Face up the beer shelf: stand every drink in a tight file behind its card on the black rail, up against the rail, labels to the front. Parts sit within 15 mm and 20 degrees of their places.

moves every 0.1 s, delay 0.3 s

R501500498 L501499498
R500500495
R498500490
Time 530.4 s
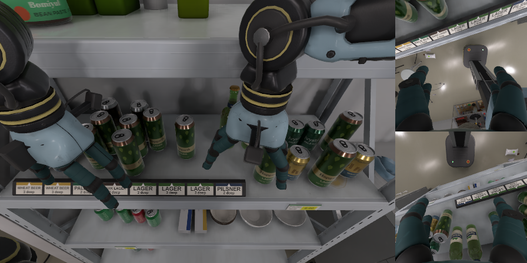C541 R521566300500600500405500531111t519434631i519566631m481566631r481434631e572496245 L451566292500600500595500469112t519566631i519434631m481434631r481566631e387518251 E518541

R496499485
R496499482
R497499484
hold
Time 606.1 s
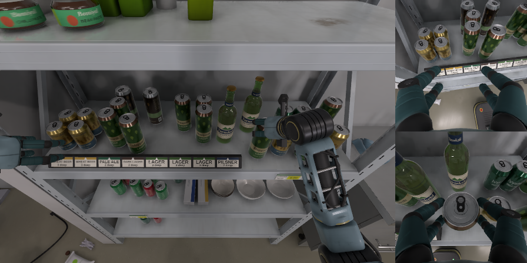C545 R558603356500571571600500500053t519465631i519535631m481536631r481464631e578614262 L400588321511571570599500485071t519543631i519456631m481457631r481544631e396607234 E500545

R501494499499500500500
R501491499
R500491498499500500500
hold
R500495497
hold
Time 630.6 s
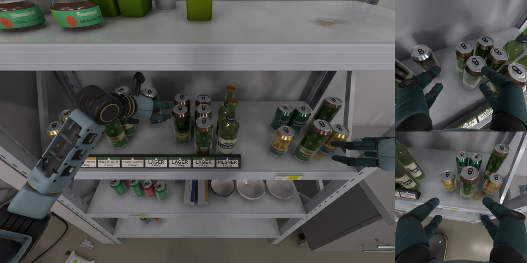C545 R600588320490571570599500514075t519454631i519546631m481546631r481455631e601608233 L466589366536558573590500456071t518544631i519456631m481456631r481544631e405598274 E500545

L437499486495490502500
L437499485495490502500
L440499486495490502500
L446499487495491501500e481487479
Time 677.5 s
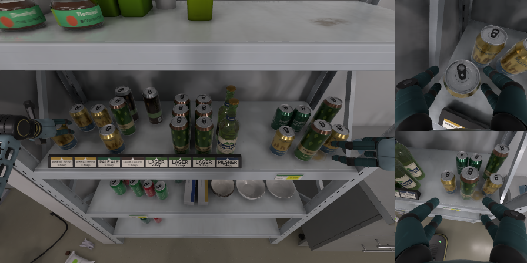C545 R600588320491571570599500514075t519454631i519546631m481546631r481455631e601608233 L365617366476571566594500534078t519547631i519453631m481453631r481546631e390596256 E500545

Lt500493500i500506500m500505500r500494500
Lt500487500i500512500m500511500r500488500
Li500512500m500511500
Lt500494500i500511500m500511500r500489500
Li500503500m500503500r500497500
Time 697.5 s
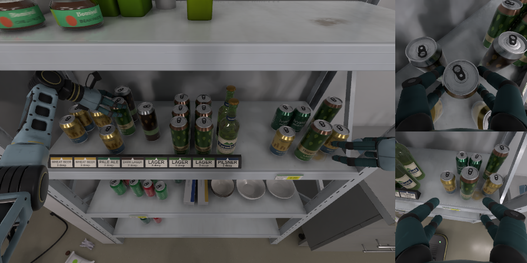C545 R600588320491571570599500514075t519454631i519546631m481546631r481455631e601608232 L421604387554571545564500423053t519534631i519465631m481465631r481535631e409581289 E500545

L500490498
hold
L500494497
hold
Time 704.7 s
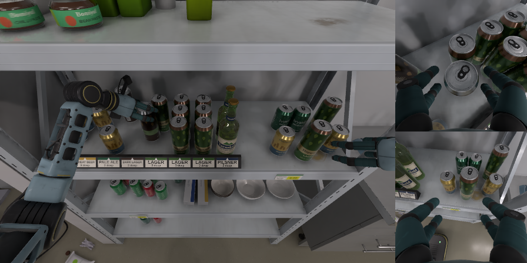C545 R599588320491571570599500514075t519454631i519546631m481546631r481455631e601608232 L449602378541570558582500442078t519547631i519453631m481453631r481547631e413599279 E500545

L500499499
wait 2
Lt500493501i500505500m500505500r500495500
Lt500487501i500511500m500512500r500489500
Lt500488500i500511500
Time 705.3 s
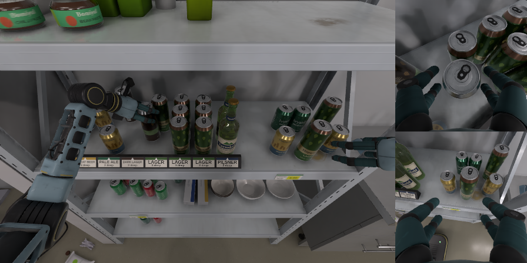C545 R600588320491571570599500514075t519454631i519546631m481546631r481455631e601608233 L450604378541571558582500442078t519547631i519453631m481453631r481547631e414599279 E500545

Lt500490500i500511500m500511500r500489500
Lt500498499i500504499m500504499r500496499
Lt500492498i500513498m500513498r500487498
Lt500485497i500523495m500524495r500477495
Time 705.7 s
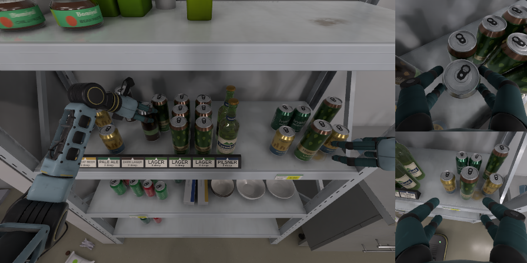C545 R600588320491571570599500514075t519454631i519546631m481546631r481455631e601608233 L450604378541571558582500442058t519536631i519462631m481463631r481538631e414599279 E500545

Lt500482496i500527494m500528493r500473493
Lr500474494
L499497499499500500500i500525494
L499495499t499484497
L500492499499500500500
L500490498499500500500
hold
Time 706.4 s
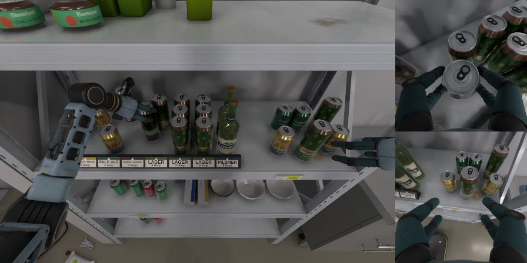C545 R600588320491571570599500514075t519454631i519546631m481546631r481455631e601608233 L450604378541571558582500442053t519534630i519465631m481465631r481535631e414599279 E500545

hold
L499495497
L499496498
hold
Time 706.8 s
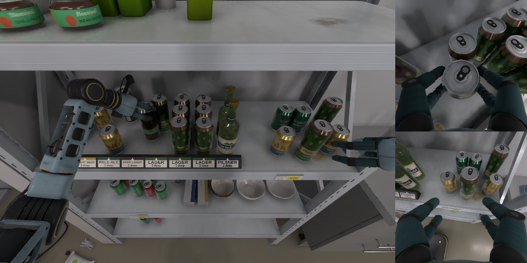C545 R600588320491571570599500514075t519454631i519546631m481546631r481455631e601608232 L450602378540572556582499442053t519534630i519465631m481465631r481535631e414598280 E500545

hold
L498498496500497500500
L496498494500493500500
L494498493500488500500
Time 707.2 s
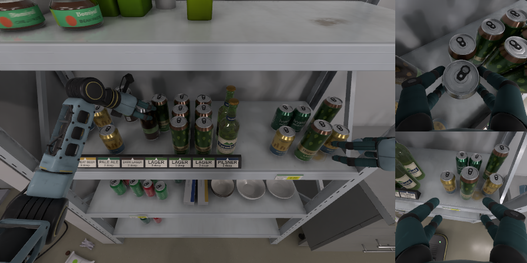C545 R600588320491571570599500514075t519454631i519546631m481546631r481455631e601608232 L450601378540572556582499442053t519534630i519465631m481465631r481535631e414597281 E500545

L492498492500484500500
L492499492500481500500
L492498492501479500500
L493499493500477500500
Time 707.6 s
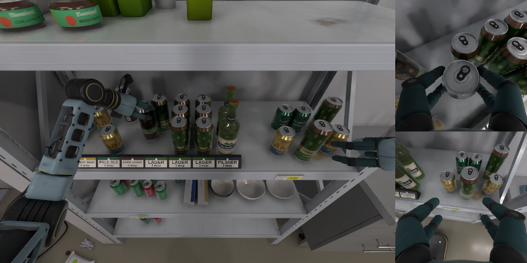C545 R600588320491571570599500514075t519454631i519546631m481546631r481455631e601608232 L449601377536572559585499448053t519534630i519465631m481465631r481535631e414599279 E500545

L493498494500476500500
L494498495500476500500
L495498496500476501500e509502503
L496498497500476500500e510500505
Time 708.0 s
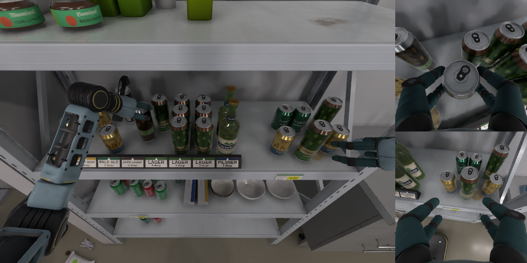C545 R600588320491571570599500514075t519454631i519546631m481546631r481455631e601608232 L446601376521572566595499470053t519534630i519465631m481465631r481535631e415602277 E500545

L496498497500476500500
L496497498500476500500
L496498498500476501500
L496498499500476501500
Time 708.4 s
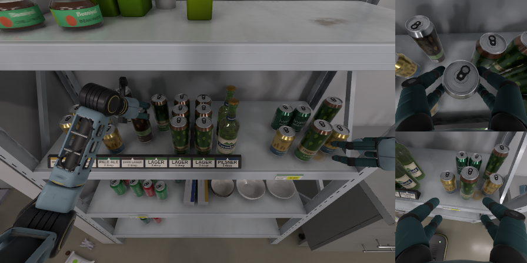C545 R600588320491571570599500514075t519454631i519546631m481546631r481455631e601608232 L443601375502572569600500498053t519534630i519465631m481465631r481535631e418603277 E500545

L496498499500476500500
L496498499500477500500
L497498499500478500500
L498499499501481501500
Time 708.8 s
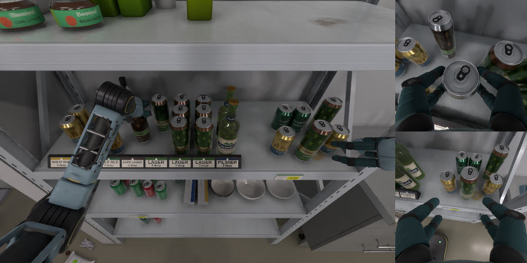C545 R600588320491571570599500514075t519454631i519546631m481546631r481455631e601608232 L441601375482572567597500526053t519534630i519465631m481465631r481535631e423602280 E500545

L498501499501486501500
L498504498500491500500
L499507498500495500500
L499506498
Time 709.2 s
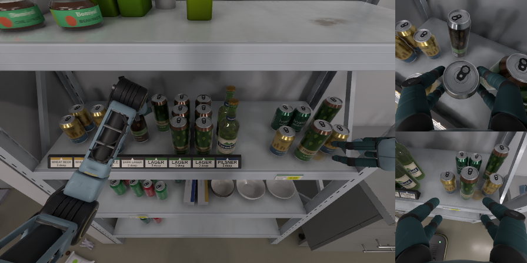C545 R600588320491571570599500514075t519454631i519546631m481546631r481455631e601608232 L440601375468573561588499548053t519534630i519465631m481465631r481535631e429601283 E500545

hold
hold
hold
hold
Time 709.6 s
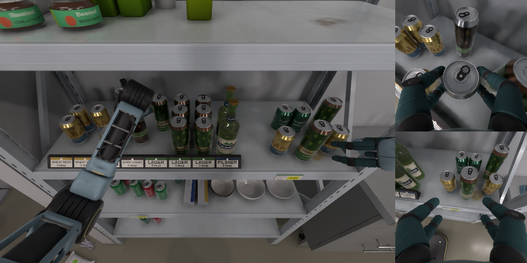C545 R600588320491571570599500514075t519454631i519546631m481546631r481455631e601608232 L439603375461572557582500557053t519534630i519465631m481465631r481535631e431601283 E500545

L498501499t500492499i500513498m500514498r500487498
L498500499t500499500i500501500m500500501r500499500
Lt500502500i500498500m500498500r500502500
L498499498t500504500i500496500m500496500r500504500
Lt500510500i500490500m500490499r500510500
L499497498t499512500i500489500m500490500r500511500
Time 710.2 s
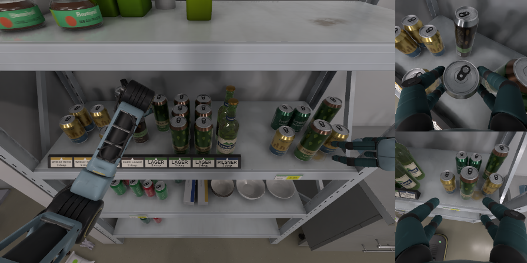C545 R599588320491571570599500514075t519454631i519546631m481546631r481455631e601608233 L439603375460572557582500557055t519535631i519464631m481464631r481536631e431601284 E500545

L500491497501500500500t499508500i500492500m500493500r500508500
L502484495503500502500t500502500i500497500r500503500e497496503
L502474494506501504500
L501468495509502506500
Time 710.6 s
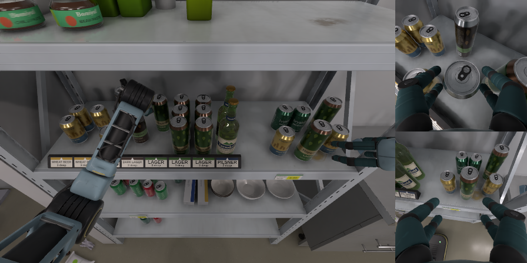C545 R599588320491571570599500514075t519454631i519546631m481546631r481455631e601608232 L439603375460572557582500557075t519546631i519455631m481455631r481545631e431601284 E500545

L497469501511504507500
L491475509511505507500r500499500
L482483521508507505500
L475489532506508503500
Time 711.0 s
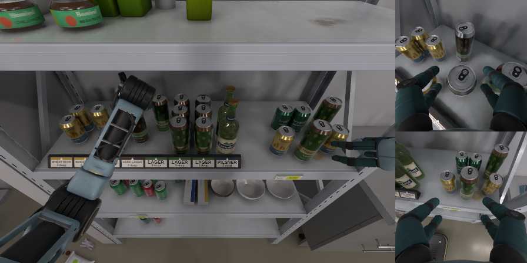C545 R599588320491571570599500514075t519454631i519546631m481546631r481455631e601608233 L440594374458566563583500556076t519546631i519454631m481454631r481547631e429600284 E500545

L471495539503509502500
L470498540502508501500e488484510
L475499533501507500500e490485509
L481499524501505499500
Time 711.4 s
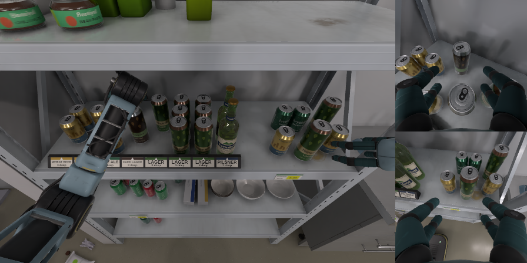C545 R599588320491571570599500514075t519454631i519546631m481546631r481455631e601608233 L435589382460557571587500549076t519546631i519454631m481454631r481546631e426598285 E500545

L489499513
hold
L498499500501501500500
hold
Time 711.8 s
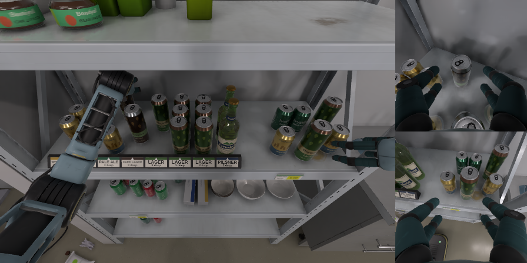C545 R600588320491571570599500514075t519454631i519546631m481546631r481455631e601608232 L427588393465557574590500543076t519546631i519454631m481454631r481546631e423593288 E500545

hold
L496503505498500499500
L493508512495500498500
L489514521492500496500
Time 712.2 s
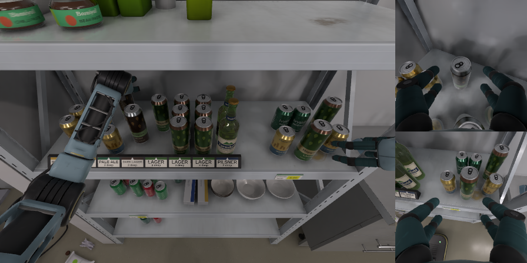C545 R599588320491571570599500514075t519454631i519546631m481546631r481455631e601608233 L426588394466556575591500542076t519546631i519454631m481454631r481546631e422592289 E500545

L487520527491500495500
L486526527491500495500
L488528524492500496500
L490526516494500497500
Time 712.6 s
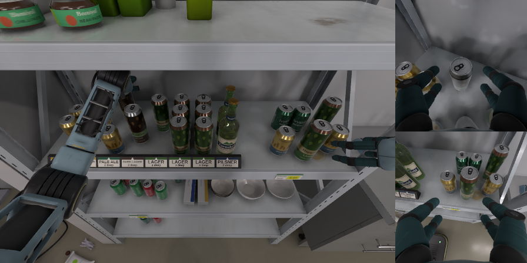C545 R600588320491571570599500514075t519454631i519546631m481546631r481455631e601608233 L425591398467560572591500542076t519546631i519454631m481454631r481546631e424589291 E500545

L494521510496501498500
L496513503
L498506500
hold
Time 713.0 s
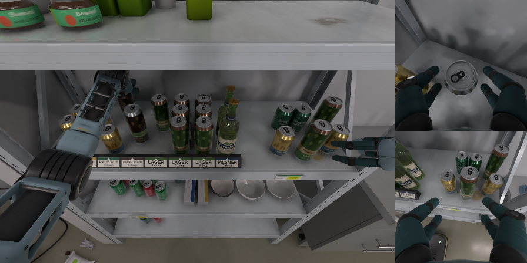C545 R600588320491571570599500514075t519454631i519546631m481546631r481455631e601608232 L420601407470570565591500542076t519546631i519454631m481454631r481546631e428580296 E500545

hold
hold
Lt500487500i500512500m500512500r500488500
hold
Lt500488500i500512500m500512500r500488500
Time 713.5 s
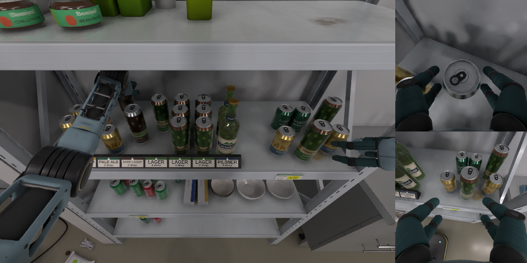C545 R600588320491571570599500514075t519454631i519546631m481546631r481455631e601608233 L420603408471570565591500541076t519546631i519454631m481454631r481546631e429578297 E500545

Lt500499500i500505500m500505500r500495500
Lt500497500i500505500m500505500r500495500
Lt500489499i500516498m500516498r500484498
Lt500481496i500526494m500527494r500473494
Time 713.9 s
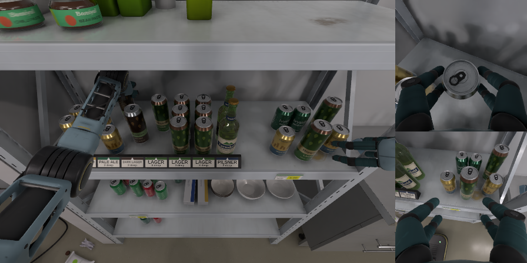C545 R600588320491571570599500514075t519454631i519546631m481546631r481455631e601608232 L420603408471570565591500541055t519535631i519464631m481464631r481536631e429578297 E500545

Lt500480495i500529492m500530492r500470492
L499498498
L499496499499500499500t499482496
L499494499
L499491499499500499500
L500490498
hold
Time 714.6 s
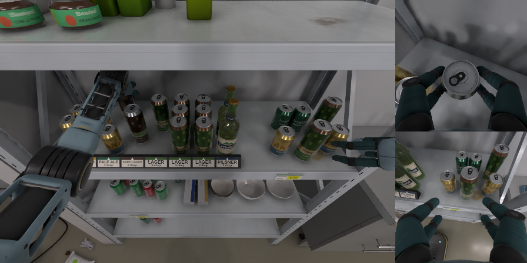C545 R599588320491571570599500514075t519454631i519546631m481546631r481455631e601608232 L420603408471571564591500542052t519533630i519465631m481464631r481535631e429578297 E500545

hold
L500495496
hold
hold
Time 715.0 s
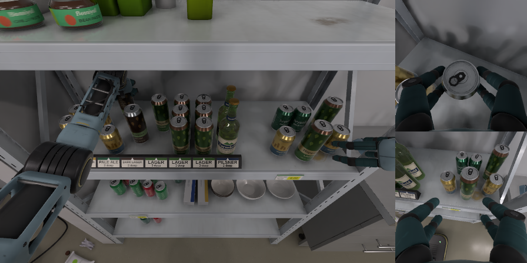C545 R600588320491571570599500514075t519454631i519546631m481546631r481455631e601608232 L420601408471572563591500541052t519533630i519465631m481464631r481535631e430576298 E500545

hold
hold
hold
hold
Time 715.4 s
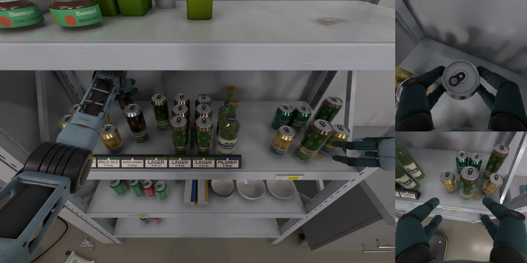C545 R600588320491571570599500514075t519454631i519546631m481546631r481455631e601608232 L420601408471572563591500542052t519533630i519465631m481464631r481535631e430576298 E500545

L500497496
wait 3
L500498496500503500500
L500498495499507500500
L500497493500512500500
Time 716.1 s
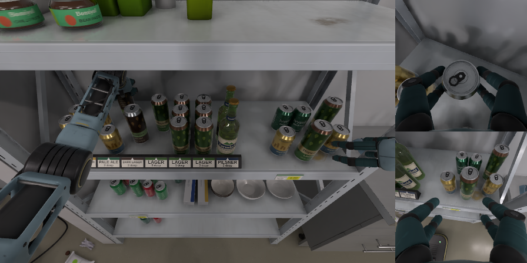C545 R600588320491571570599500514075t519454631i519546631m481546631r481455631e601608232 L420601408471572563591500542052t519533630i519465631m481464631r481535631e430576298 E500545

L500497492500515500500
L499498491500517500500
L499499490500518500500
L499499490500520500500
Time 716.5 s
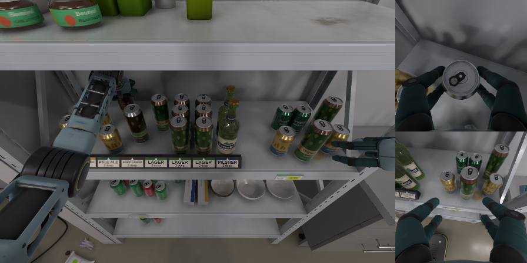C545 R600588320491571570599500514075t519454631i519546631m481546631r481455631e601608232 L420600407477572565594500533052t519533630i519465631m481464631r481535631e428578297 E500545

L500498490500522500500
L500498490500523500500e483502493
L500498490500524499500
L499497490501524499500
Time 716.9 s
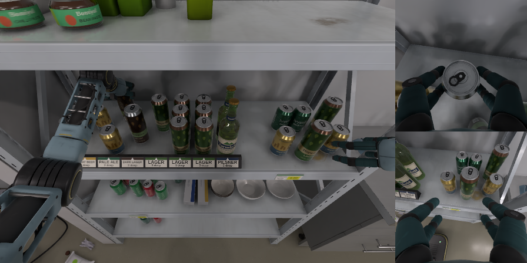C545 R600588320491571570599500514075t519454631i519546631m481546631r481455631e601608232 L421601405492572568599500512052t519533630i519465631m481464631r481535631e423583294 E500545

L499497490501524499500
L500498490500524500500
L500498490500524500500
L500497491500524500500
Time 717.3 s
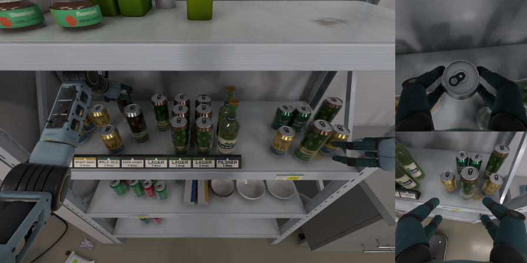C545 R600588320491571570599500514075t519454631i519546631m481546631r481455631e601608232 L421601402511572568599500484052t519533630i519465631m481464631r481535631e418584291 E500545

L500497491500522500500
L500498492500519500500
L500500493500514499500
L500504495500509499500
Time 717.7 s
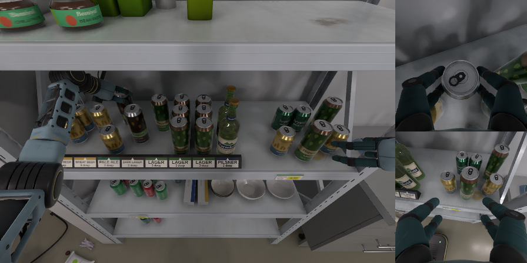C545 R600588320491571570599500514075t519454631i519546631m481546631r481455631e601608232 L422601400529573562590500457052t519533630i519465631m481464631r481535631e415582291 E500545

L500506496500505500500
L500505497
hold
hold
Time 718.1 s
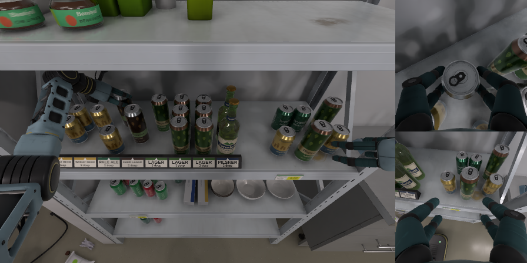C545 R600588320491571570599500514075t519454631i519546631m481546631r481455631e601608232 L422603398539572557582499443052t519533630i519465631m481464631r481535631e415578293 E500545

L500499497
hold
hold
hold
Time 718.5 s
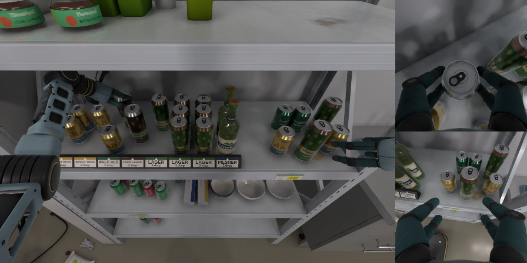C545 R600588320491571570599500514075t519454631i519546631m481546631r481455631e601608232 L422604398540573556582500442052t519534630i519465631m481464631r481535631e415578293 E500545

L500500498t500491499i500515498m500515498r500485498
L500499498t500499500i500499500m500499500r500499500
Lt500502500i500498500m500498500r500502500
Lt500504500i500496500m500496500r500504500
L500498499t500511500i500491500m500491500r500510500
L500497498t500512500i500489500m500489500r500512500
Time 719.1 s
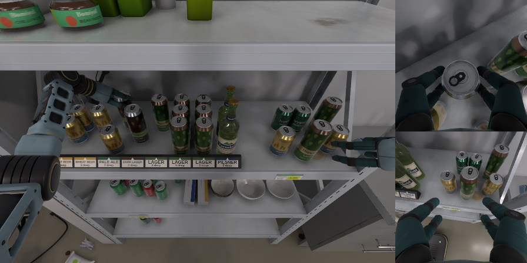C545 R600588320491571570599500514075t519454631i519546631m481546631r481455631e601608232 L422604398540573556582500442055t519535631i519463631m481463631r481536631e415578293 E500545

L498489495502500499500t500508501i500493500m500494500r500508500
L495481490504499497500r500503500
L491471480508497494500t499500500
L489465468511493492500
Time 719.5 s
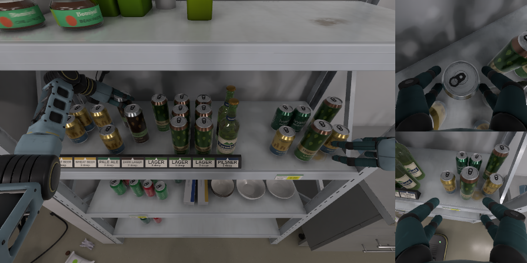C545 R600588320491571570599500514075t519454631i519546631m481546631r481455631e601608232 L422603398540573556582500442071t519544631i519457631m481456632r481543631e415578293 E500545

L488468453512488492500
L490476442511483494500
L495486436506480497500
L499492435501478499500
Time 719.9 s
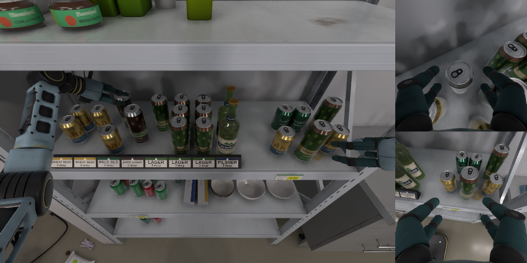C545 R600588320490571570599500514075t519454631i519546631m481546631r481455631e601608232 L420595393541566563584500445076t518546631i519454631m481454631r481546631e410585287 E500545

L502496437495478501500
L502498440491479502500
L502499444488480502500
L501499447488481501500
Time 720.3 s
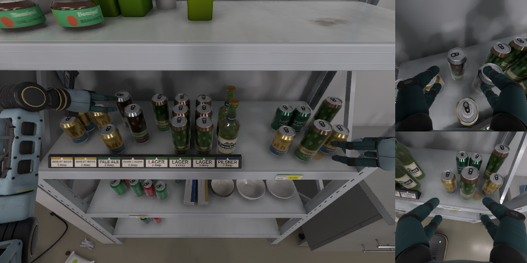C545 R600588320491571570599500514075t519454631i519546631m481546631r481455631e601608233 L417588372525558577595500469076t518546631i519454631m481454631r481546631e404601270 E500545

L500500455490485500500
L499500465493488500500
L499500479
hold
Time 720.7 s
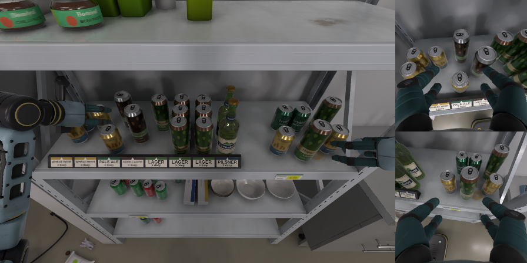C545 R600588321491571570599500514075t519454631i519546631m481546631r481455631e601608233 L417588353506567574600500491077t518546631i519454631m481454631r481546631e402605260 E500545

L500500496498499500500
hold
hold
hold
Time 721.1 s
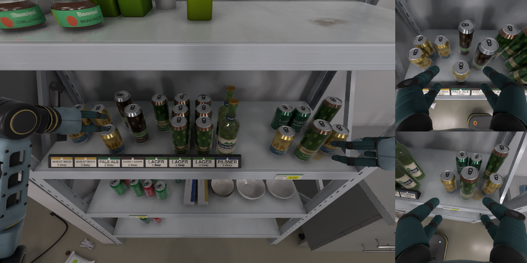C545 R600588321491571570599500514075t519454631i519546631m481546631r481455631e601608233 L417588346501570571600500499077t518546631i519454631m481454631r481546631e401606258 E500545

hold
hold
L499500500
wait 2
L500500499
